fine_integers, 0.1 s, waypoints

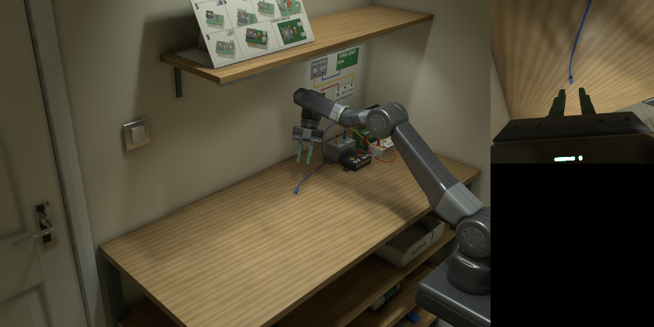R 741 9 102, -23 46 -86, -85 -53 -5, 26. Base. Camera -373 1338 1021, 64 -60 -48, -68 -73 0
74112,932,10180,-24307,13277,6337,2555,0,0,0

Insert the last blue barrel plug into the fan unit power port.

73643,3397,8016,-24254,13684,6660,2555,21,-13,0
